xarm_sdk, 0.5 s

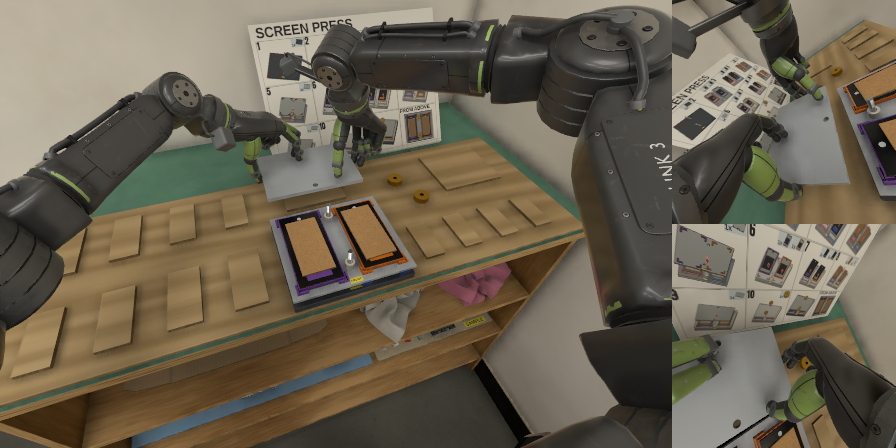R 595 -222 82, -16 18 -97, 61 -76 -24, 60, tips 15 9 124, 24 86 125, 6 84 125, -10 41 65, -21 39 59. L 641 -93 79, 8 -20 -98, -33 92 -22, 73, tips 13 -1 124, 24 -89 125, 6 -90 125, -10 -40 66, -22 -39 59. Base. Head -19 46. Camera 101 -28 466, 66 -22 -72, -32 -95 0
right.set_servo_cartesian([594.6, -221.9, 81.9, -166.2, 0.5, 39.0])
right.set_gripper_position(536)
right.move_thumb(14.7, 9.5, 124.4)
right.move_index(24.0, 85.7, 125.2)
right.move_middle(6.4, 84.2, 125.1)
right.move_ring(-9.7, 40.7, 65.5)
right.move_little(-21.3, 38.6, 59.3)
left.set_servo_cartesian([640.6, -93.2, 79.1, -167.5, 0.5, -159.9])
left.set_gripper_position(648)
left.move_thumb(13.0, -1.2, 123.8)
left.move_index(23.9, -89.0, 125.4)
left.move_middle(6.5, -89.6, 125.0)
left.move_ring(-9.8, -40.0, 65.8)
left.move_little(-21.5, -39.3, 59.3)
base.move(0.0, 0.0, 0.0)
head.move(-18.9, 45.9)

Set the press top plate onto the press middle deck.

right.set_servo_cartesian([523.6, -214.4, 109.9, -165.8, -0.2, 40.4])
right.set_gripper_position(403)
right.move_thumb(15.0, 9.8, 124.2)
right.move_index(24.0, 66.7, 123.2)
right.move_middle(6.4, 83.9, 125.1)
right.move_ring(-9.7, 40.7, 65.6)
right.move_little(-20.7, 38.7, 59.0)
left.set_servo_cartesian([566.6, -102.2, 108.8, -166.9, 0.1, -159.9])
left.set_gripper_position(515)
left.move_thumb(22.1, -27.4, 122.8)
left.move_index(23.9, -89.3, 125.4)
left.move_middle(6.5, -89.9, 124.9)
left.move_ring(-9.8, -40.1, 65.4)
left.move_little(-21.4, -39.2, 59.3)
base.move(-0.1, -0.1, 0.0)
